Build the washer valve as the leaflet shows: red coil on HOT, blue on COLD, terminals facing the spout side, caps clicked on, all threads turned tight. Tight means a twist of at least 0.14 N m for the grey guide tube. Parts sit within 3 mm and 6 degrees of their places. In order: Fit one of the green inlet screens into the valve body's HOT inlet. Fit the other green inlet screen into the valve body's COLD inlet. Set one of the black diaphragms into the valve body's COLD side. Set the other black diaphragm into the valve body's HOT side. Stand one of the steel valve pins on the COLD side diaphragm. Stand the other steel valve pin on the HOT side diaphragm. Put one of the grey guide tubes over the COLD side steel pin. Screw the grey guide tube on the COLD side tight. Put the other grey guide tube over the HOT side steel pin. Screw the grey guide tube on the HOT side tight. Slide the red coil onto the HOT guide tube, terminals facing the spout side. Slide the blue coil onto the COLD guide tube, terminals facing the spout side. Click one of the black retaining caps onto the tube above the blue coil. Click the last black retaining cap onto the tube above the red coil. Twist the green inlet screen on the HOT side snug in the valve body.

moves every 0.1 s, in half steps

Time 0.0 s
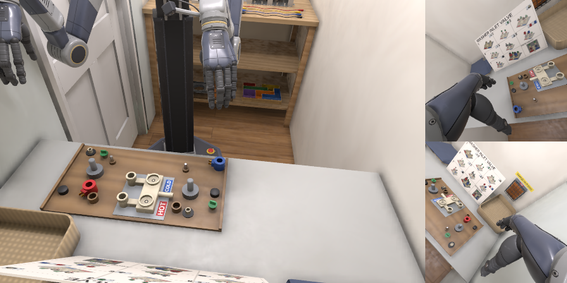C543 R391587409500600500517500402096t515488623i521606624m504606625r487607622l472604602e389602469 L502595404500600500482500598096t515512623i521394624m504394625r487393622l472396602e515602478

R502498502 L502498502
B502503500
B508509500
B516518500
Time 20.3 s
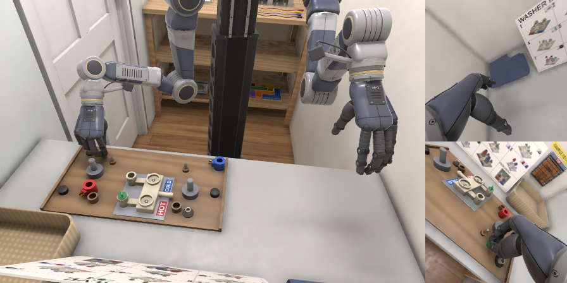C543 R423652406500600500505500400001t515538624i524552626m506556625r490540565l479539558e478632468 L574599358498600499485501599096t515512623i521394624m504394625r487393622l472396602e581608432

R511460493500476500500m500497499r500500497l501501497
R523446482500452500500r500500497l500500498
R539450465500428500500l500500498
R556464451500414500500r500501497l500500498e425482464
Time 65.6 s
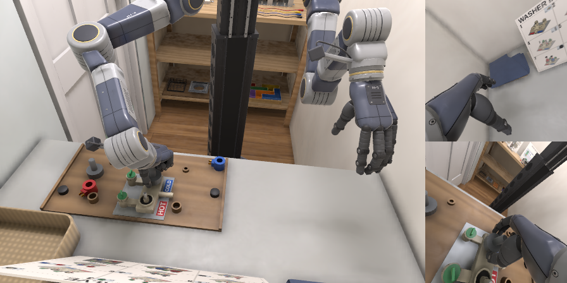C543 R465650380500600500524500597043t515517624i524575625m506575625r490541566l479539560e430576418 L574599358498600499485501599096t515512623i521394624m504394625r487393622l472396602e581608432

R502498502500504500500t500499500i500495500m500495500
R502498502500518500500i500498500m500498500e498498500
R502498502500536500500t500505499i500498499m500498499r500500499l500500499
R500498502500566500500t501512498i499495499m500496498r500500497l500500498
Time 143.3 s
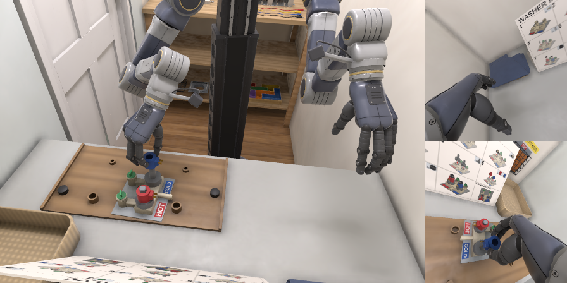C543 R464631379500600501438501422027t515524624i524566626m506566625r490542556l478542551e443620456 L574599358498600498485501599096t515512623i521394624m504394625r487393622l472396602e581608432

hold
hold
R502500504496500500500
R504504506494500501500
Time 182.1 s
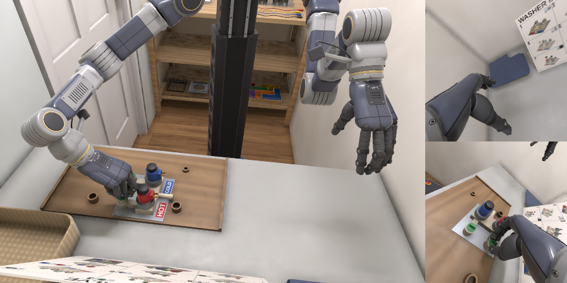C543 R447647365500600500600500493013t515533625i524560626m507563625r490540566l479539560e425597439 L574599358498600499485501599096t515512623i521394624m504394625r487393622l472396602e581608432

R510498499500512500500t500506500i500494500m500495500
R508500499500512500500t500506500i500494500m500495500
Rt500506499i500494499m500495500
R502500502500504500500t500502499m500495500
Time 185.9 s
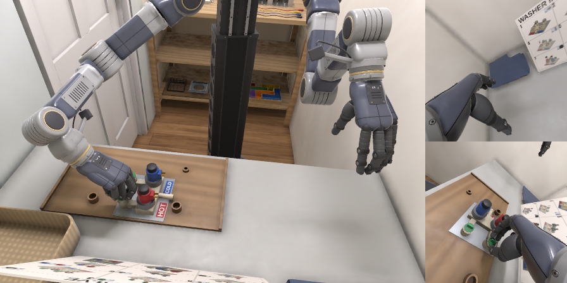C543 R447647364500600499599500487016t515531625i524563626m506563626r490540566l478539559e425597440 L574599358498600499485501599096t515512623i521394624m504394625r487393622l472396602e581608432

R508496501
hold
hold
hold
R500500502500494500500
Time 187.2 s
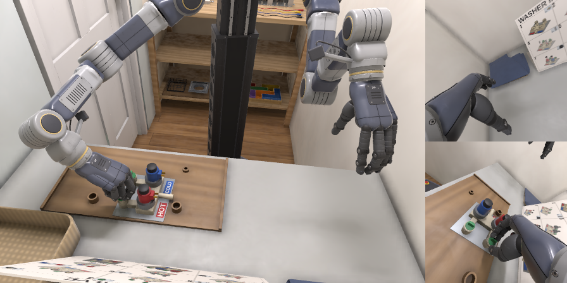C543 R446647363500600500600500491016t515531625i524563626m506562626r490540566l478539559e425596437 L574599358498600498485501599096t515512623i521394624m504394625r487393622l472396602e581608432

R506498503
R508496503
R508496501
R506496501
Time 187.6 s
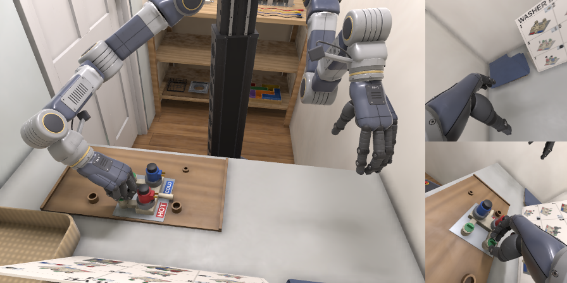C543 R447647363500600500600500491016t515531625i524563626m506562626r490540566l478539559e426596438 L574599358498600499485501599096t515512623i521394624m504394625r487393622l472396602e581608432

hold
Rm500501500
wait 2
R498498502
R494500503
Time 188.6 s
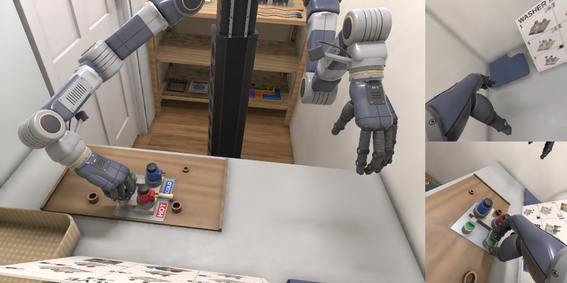C543 R446647363500600500600500491016t515531625i524563626m506562626r490540566l478539559e426596437 L574599358498600499485501599096t515512623i521394624m504394625r487393622l472396602e581608432

R498498504
Ri499499500
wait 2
R502498502m500499499
R506498501
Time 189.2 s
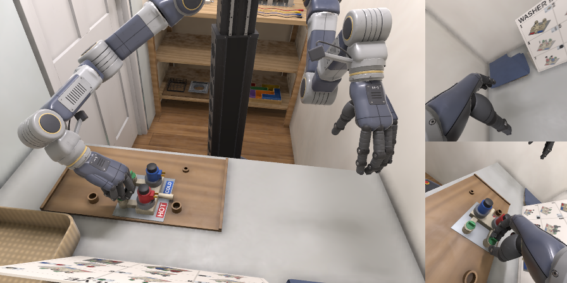C543 R445647363500600500600500491016t515531625i523563626m506563626r490540566l478539559e425596438 L574599358498600499485501599096t515512623i521394624m504394625r487393622l472396602e581608432

R508496501i500499499
R510496501
hold
hold
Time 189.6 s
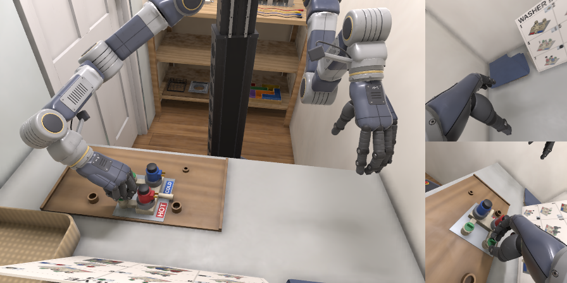C543 R447647363500600500600500491015t515531625i523562625m506562625r490540566l478539559e426596437 L574599358498600499485501599096t515512623i521394624m504394625r487393622l472396602e581608432

hold
R504498504t500492500i500509501m500509501
R506496501t500483500i500517501m500517501
R506490501t500476500i500522501m500520501
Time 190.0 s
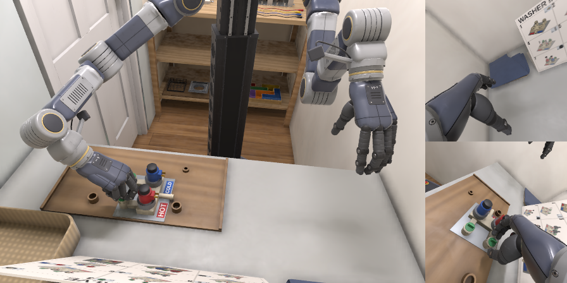C543 R447647363500600500600500491037t515520625i524574626m506571626r490540566l478539559e426596438 L574599358498600499485501599096t515512623i521394624m504394625r487393622l472396602e581608432

R508480503t500475500i500524500m500528500
R508470503i500516499m501526498
R508460505500502500500m501526496
R512444517500510500500m501520496e483490517
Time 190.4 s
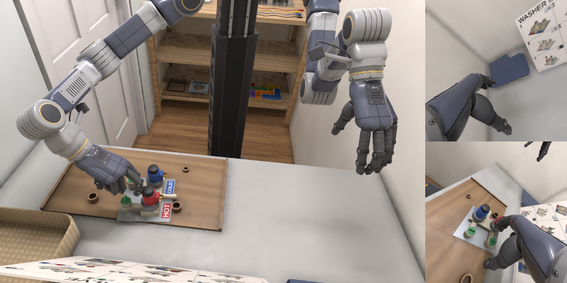C543 R447640364500600501599500489080t515499625i524594625m506597624r490540566l478539559e425595438 L574599358498600499485501599096t515512623i521394624m504394625r487393622l472396602e581608432

R517428529498518500500e477494536
R522420544500528500500m501506499e478502552
R525416554500534500500m500492502e481508560
R525418560500538500500m500488503e485508561
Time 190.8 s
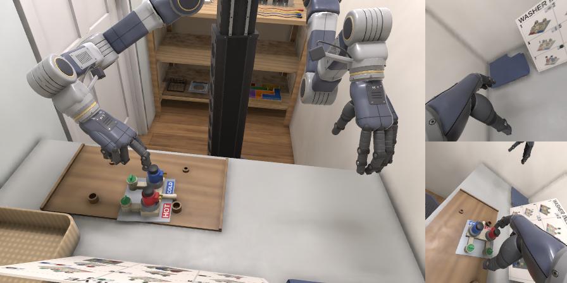C543 R452623373499600499595501467084t515499625i524594625m507602624r490540566l478539559e420595449 L575599358498600499485501599096t515512623i521394624m504394625r487393622l472396602e581608432

R525424560500536498500m500489502e488504553
R522442548502528498500
R515460533502518500500
R508478517502508500500
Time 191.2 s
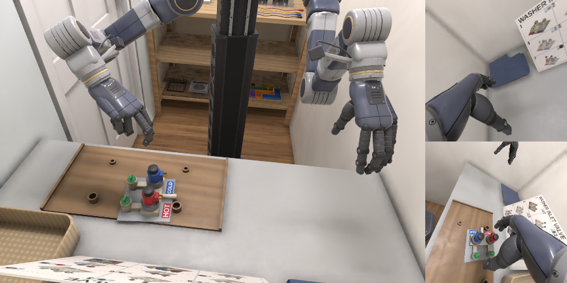C543 R456612382499600500587500450080t515499625i524594625m507595625r490540566l478539559e418596459 L574599358498600499485501599096t515512623i521394624m504394625r487393622l472396602e581608432

R505492508
hold
R502498502500500500500
hold
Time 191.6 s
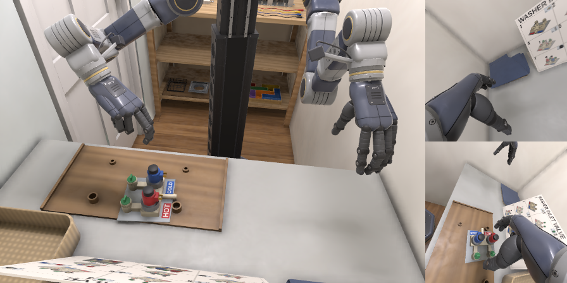C543 R456612382500600500587500450080t515499625i524594625m507594625r490540566l478539559e418596459 L574599358498600499485501599096t515512623i521394624m504394625r487393622l472396602e581608432

hold
hold
hold
hold
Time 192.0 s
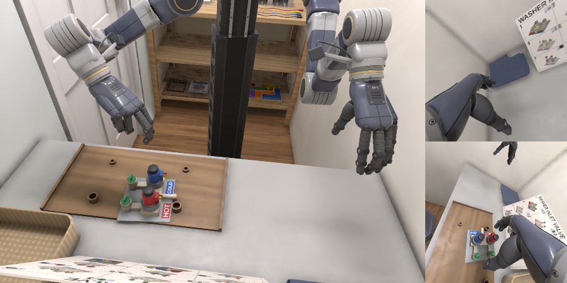C543 R456612382500600500587500450080t515499625i524594625m507594625r490540566l478539559e418595459 L574599358498600499485501599096t515512623i521394624m504394625r487393622l472396602e581608432

done
